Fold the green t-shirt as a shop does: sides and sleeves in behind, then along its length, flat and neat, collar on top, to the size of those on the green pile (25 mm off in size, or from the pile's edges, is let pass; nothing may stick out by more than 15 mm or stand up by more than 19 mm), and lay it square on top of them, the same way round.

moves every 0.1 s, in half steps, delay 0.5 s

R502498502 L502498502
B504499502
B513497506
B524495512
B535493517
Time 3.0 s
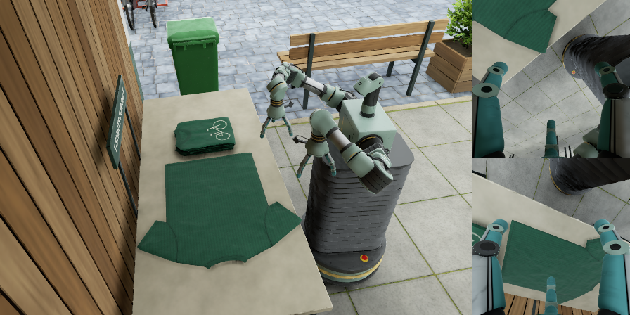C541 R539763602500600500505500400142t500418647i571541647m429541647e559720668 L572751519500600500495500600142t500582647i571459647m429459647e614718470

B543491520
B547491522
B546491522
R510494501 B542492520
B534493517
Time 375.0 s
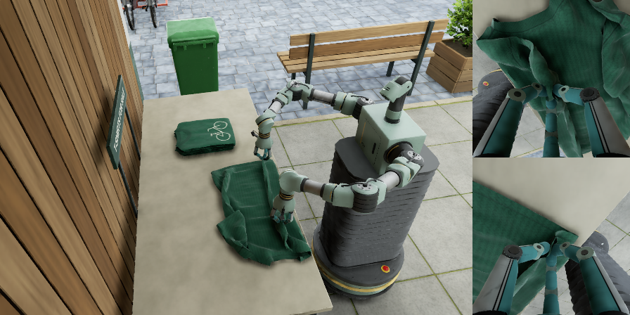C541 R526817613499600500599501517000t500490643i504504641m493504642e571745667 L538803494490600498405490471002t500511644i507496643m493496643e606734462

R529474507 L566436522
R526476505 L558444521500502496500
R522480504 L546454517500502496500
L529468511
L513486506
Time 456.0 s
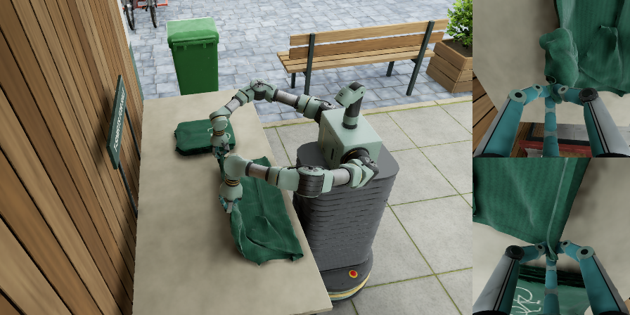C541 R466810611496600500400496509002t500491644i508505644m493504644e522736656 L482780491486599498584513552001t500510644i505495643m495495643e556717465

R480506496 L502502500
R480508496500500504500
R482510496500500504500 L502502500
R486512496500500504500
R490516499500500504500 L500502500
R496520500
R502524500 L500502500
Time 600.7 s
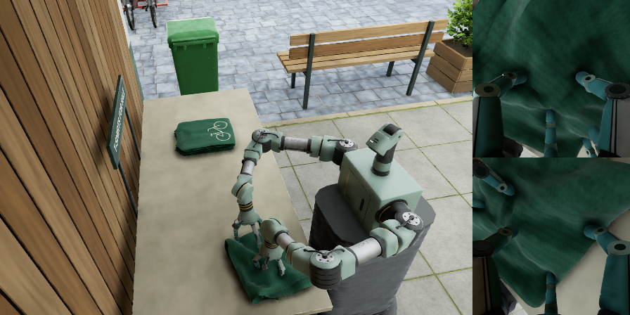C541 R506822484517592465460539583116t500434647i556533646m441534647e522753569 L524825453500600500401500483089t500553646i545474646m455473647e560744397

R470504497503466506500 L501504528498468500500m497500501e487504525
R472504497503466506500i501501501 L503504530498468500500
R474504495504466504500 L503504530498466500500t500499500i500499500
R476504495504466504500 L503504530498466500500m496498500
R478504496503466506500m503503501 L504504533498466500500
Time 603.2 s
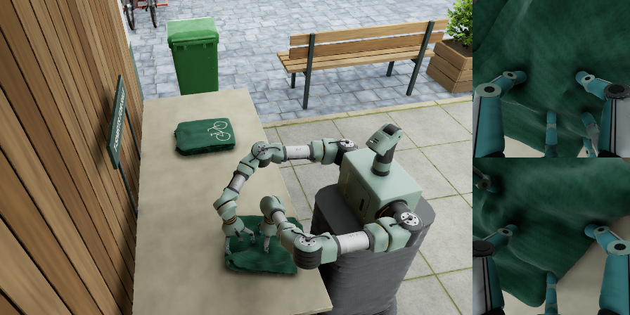C541 R491824482519598499402519507116t500434647i558533646m443533647e519747538 L526826482500600500467500406090t500552647i546474647m454474646e551751418

R512504501498480502500 L507504525500482498500t500499499
R512504501498482502500 L507502523500484498500i500499500
R510504501500486502500 L508502519500488498500
R506504501500490500500 Lt500499500m502497500
Rm503502500
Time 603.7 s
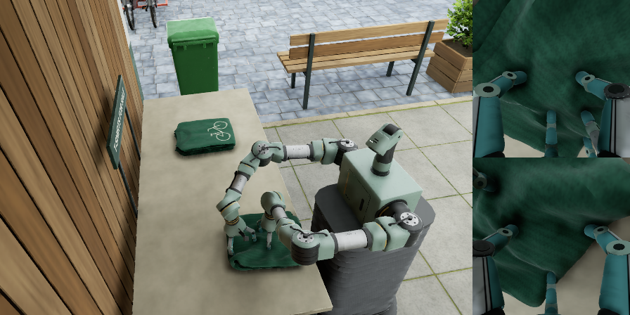C541 R492824482515599502402515492116t500434647i557533647m443533647e519746538 L526826488499600500481500402089t500552647i545474646m454474647e550752423

Ri500499500 Li500499501
Lt500499501m502498501
hold
hold
Ri500499500m503502501
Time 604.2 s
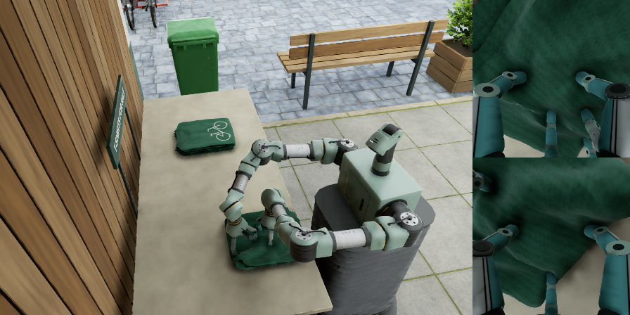C541 R493825482513599503402513483116t500434647i557533647m442533646e519745539 L527826491499600500490500400089t500552646i545474646m454474646e549753426

Lm502498500
Li501499500m503498500
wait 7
Li501499499
Rm503501501
hold
hold
hold
Rm504502500 Li500499500
hold
Lt500500499m503498500
hold
Li500499501
Lt500499500
hold
hold
Lt500499501m503497501
hold
Li500499500
Li501500500
Li500500499
Li500500499
hold
Li500500501m503498500
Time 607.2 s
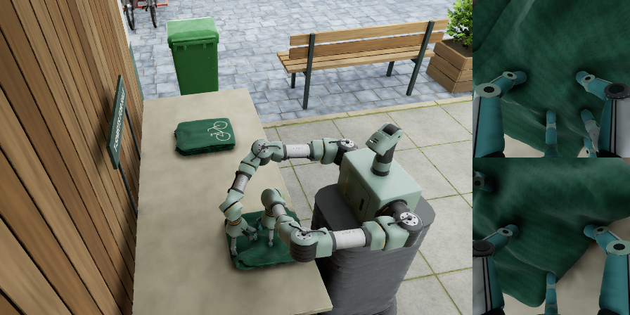C541 R493825482513599503402513482115t500434647i557533647m443533646e519745539 L527825491499600500491500400089t500552647i545474646m455474647e549753426

Li500500501
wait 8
Rm503503501
Lm503498500
Lt500499500
Lt500499499i500499499
Ri501500500 B499500500
B498500500
B496500500
B495501500
Rm504501500 B494501500
Ri499499500m503499500 Lt500499501i501500501 B493501500
Lm505499500 B492501500
Rm502498500 Li501500501 B491501500
B490501500
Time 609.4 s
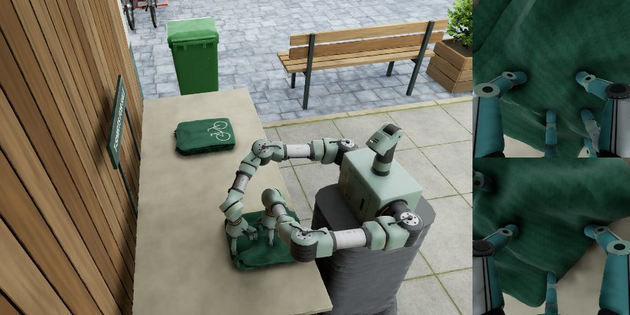C541 R494825482513599503402513482116t500434647i558533646m443534647e520745539 L528826492499600500491500400089t500552646i545474646m454473646e550753426

Rm501498501 B490501500
R506502501m501498501 Lt500501500m506500500 B490501500
Ri499499501m501498501 Li501501500 B489501500
Rm501497501 B489501500
B490501500
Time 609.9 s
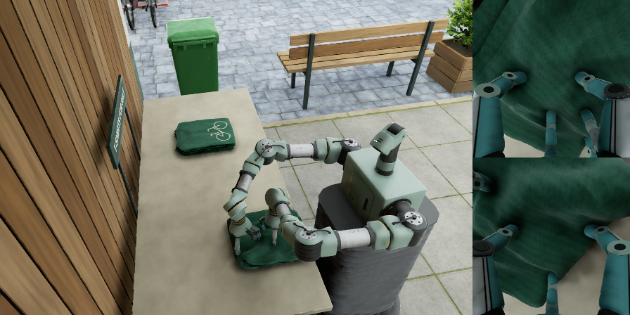C541 R498825483513599503403513482116t500434647i557533646m445535646e524745539 L531826492499600500491500400089t500552647i545473647m454473646e554753427

Rm501498501 Lm505500501 B491501500
Lm505501501 B491501500
Lm504501501 B492501500
B493501499
B494500499
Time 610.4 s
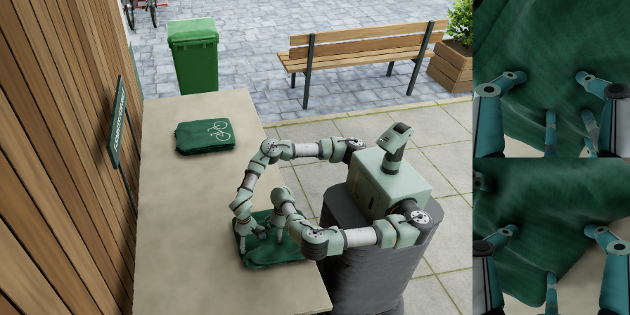C541 R503824484513599503403513482116t500434647i557533647m444534646e530745540 L537826493499600500491500400089t500552647i546474647m455473646e559753428

Li500499499 B496500500
B497500501
R504504500
Lt500499500 B499500500
B497501499
